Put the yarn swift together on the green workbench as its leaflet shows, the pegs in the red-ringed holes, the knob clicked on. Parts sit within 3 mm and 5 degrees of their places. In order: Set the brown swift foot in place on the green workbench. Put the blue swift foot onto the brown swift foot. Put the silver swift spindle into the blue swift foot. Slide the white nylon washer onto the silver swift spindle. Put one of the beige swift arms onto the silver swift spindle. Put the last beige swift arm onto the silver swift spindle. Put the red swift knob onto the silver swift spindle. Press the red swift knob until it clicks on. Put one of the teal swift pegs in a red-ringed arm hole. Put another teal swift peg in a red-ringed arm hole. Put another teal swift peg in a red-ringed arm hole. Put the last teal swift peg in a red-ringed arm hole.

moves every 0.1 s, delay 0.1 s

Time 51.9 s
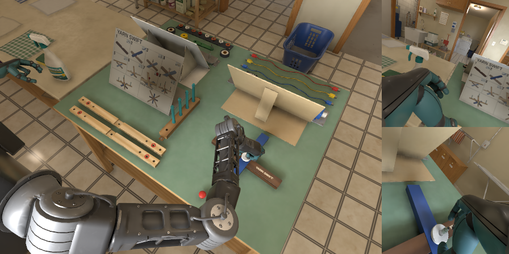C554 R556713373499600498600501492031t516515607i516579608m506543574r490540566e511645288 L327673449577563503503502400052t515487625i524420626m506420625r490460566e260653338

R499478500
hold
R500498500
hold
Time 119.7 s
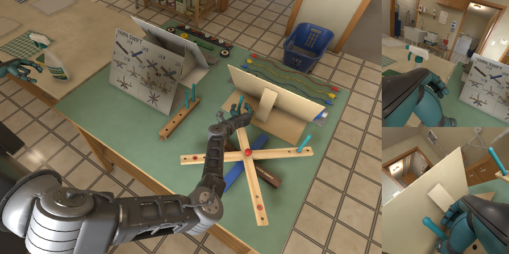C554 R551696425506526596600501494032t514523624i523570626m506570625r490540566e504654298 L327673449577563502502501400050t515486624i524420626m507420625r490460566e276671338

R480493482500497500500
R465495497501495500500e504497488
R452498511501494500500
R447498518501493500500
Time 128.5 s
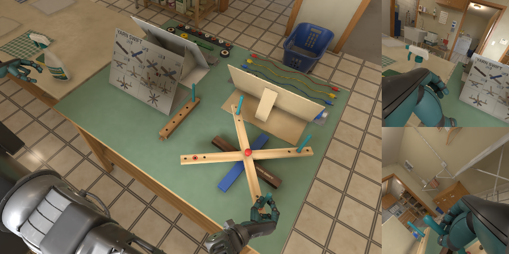C554 R560691318532524591594500467010t515533625i523558626m506558625r490542558e510603243 L327673449577563502502501400050t515486624i524420626m507420625r490460566e276671338

R500506501i500499499m500499499
R500511500r500500503
R500512499t501506498i500498499m500498499r500500501
R500508499t501510498i499495499m500496499r500500499
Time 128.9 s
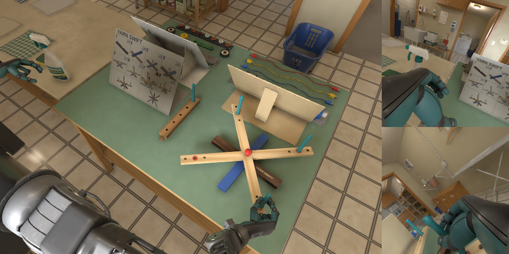C554 R560694318532526591594499467011t515533624i524558625m506559625r490541561e510606244 L327673449577563502502501400050t515486624i524420626m507420625r490460566e276671338

R500505500t501512496i499494498m500494498r500500497
Rt501513496i499493498m499493497
Rt501512496r500501497
Rt501510497i499495498m499495498
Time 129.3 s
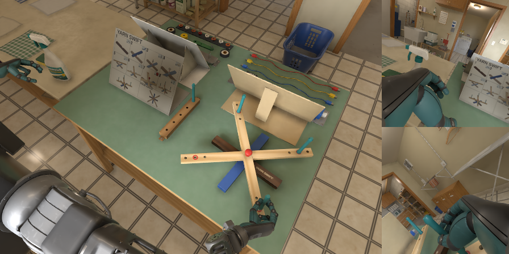C554 R560696318532526591594499467009t515534624i524558625m507558625r490541559e511608244 L327673449577563502502501400050t515486624i524420626m507420625r490460566e276671338

Rt501509497r500501498
Rr500501498
R500499500i499495499
R500497500t501511497
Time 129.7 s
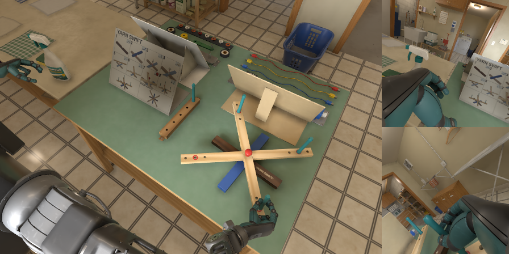C554 R560696318532526591594499467009t515533624i524558625m506558625r490542557e511608244 L327673449577563502502501400050t515486624i524420626m507420625r490460566e276671338

R500493500t501512497m500495498
R500489500t501511497
R500488500t501509497
R500490500t501508497i499495498m500496498
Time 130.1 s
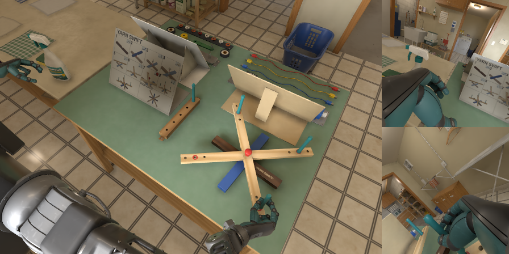C554 R560693318532526591594499467009t515534624i524558626m506558625r490543556e510605244 L327673449577563502502501400050t515486624i524420626m507420625r490460566e276671338

R500494500t501506498i499496498
Rm500497499r500500501
Rt501509498m500496499
Rt501513496i499494498m500495498
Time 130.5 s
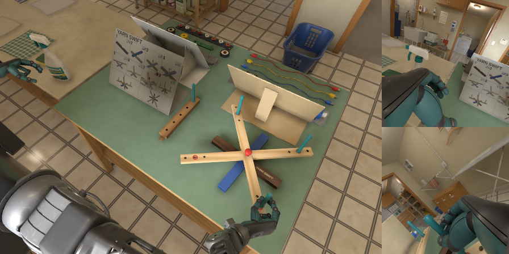C554 R560691318532526591594499467010t515533624i523558625m506558625r490543556e510603243 L327673449577563502502501400050t515486624i524420626m507420625r490460566e276671338

Rt501514496m499494497
Rr500500499
Rt501512496
R500499501499500501500
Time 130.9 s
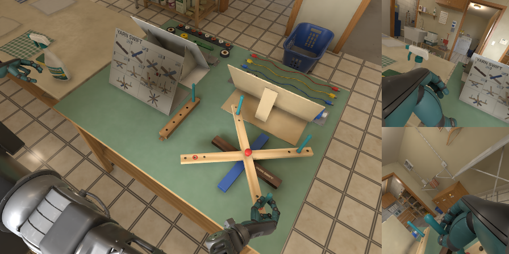C554 R560691318532526591594499467009t515534624i523558625m506558625r490543557e510603243 L327673449577563502502501400050t515486624i524420626m507420625r490460566e276671338

R500500501498500501500
R500503501497500501500
R500507500497500502500
R500511500
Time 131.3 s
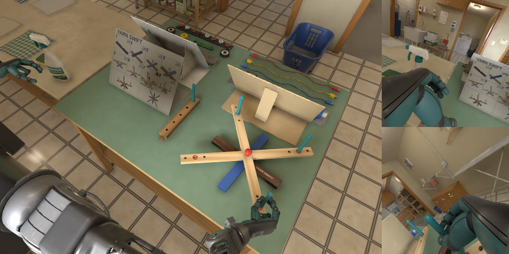C554 R560691318532529590594499467009t515534624i523558625m506558625r490543556e510602243 L327673449577563502502501400050t515486624i524420626m507420625r490460566e276671338

R500512500500500500500
R499510500
R499506500
hold
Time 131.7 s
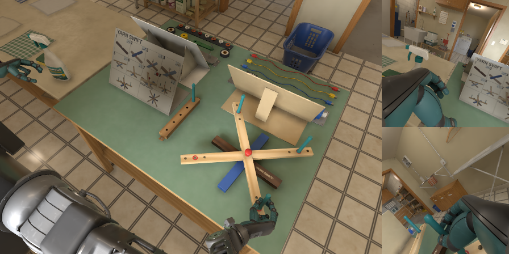C554 R560696318532530590594500467009t515534624i523558625m506558625r490543556e510605244 L327673449577563502502501400050t515486624i524420626m507420625r490460566e276671338

R500501500
hold
hold
hold
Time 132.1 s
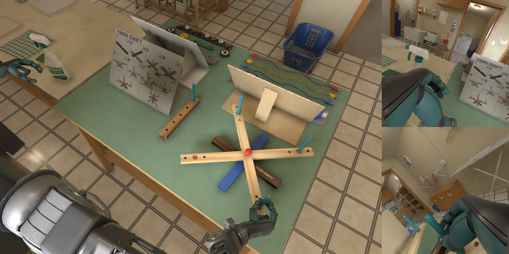C554 R560696318532530590594500467009t515534624i523558625m506558625r490543556e510606244 L327673449577563502502501400050t515486624i524420626m507420625r490460566e276671338

hold
hold
hold
hold
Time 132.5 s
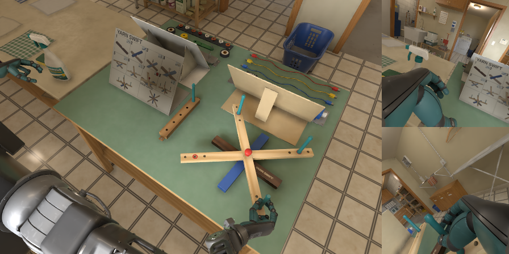C554 R560696318532530590594500467009t515534624i523558625m506558625r490543556e510606244 L327673449577563502502501400050t515486624i524420626m507420625r490460566e276671338

hold
hold
hold
hold
